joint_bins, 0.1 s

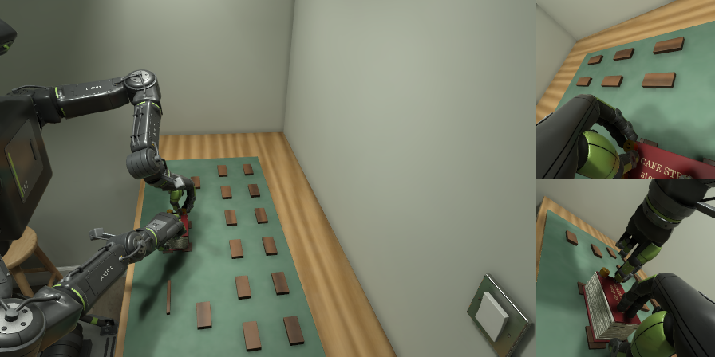R joints 73 60 -98 124 42 -13 30, 412 -64 882, 23 40 -89, 44 77 46, 34, tips 15 22 124, 24 71 125, 6 72 125, -10 40 66, -21 39 59. L joints 99 11 -108 105 70 -99 138, 448 42 897, -1 0 -100, -71 -71 0, 8, tips 15 -35 124, 24 -58 125, 7 -58 124, -10 -40 62, -21 -39 56. Torso joints 380. Base. Camera 482 -882 1587, 19 82 -53, 98 -19 6

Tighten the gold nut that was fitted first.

128 128 128 128 128 128 128 86 128 128 128 128 128 128 128 128 128 128 128 128 128 128 128 129 130 127 132 124 131 125 0 128 128 128 128 128 128 128 128 128 128 128 127 128 128 128 128 128 128 128
